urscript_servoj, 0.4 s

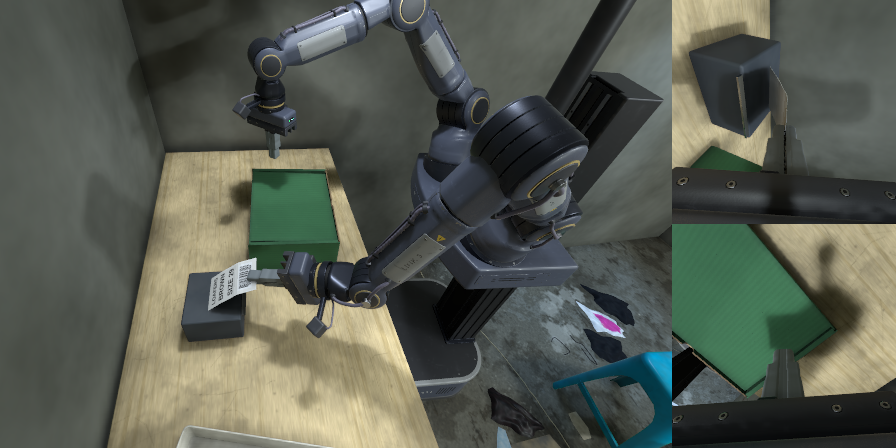R joints -23 51 -16 64 -6 73 -39, 579 -97 1021, -5 2 -100, 80 -59 -5, 0. L joints 14 44 -9 110 -44 -48 102, 612 246 969, 90 -31 -32, 34 1 94, 0. Torso joints 566. Base. Camera 565 637 1515, -16 -69 -71, -99 12 11
servoj([-0.3942, 0.8954, -0.2716, 1.1144, -0.1049, 1.2732, -0.6832]) # right
rq_move(255) # right
servoj([0.2379, 0.7608, -0.1578, 1.9155, -0.7732, -0.8427, 1.7759]) # left
rq_move(255) # left
set_torso([0.566])
set_base([0.000, 0.000, 0.0000])

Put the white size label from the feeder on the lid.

servoj([-0.4350, 0.8909, -0.3404, 1.1422, -0.0614, 1.2338, -0.3997]) # right
servoj([0.0537, 0.6291, -0.1323, 2.0987, -0.5134, -0.8040, 1.6273]) # left
rq_move(254) # left
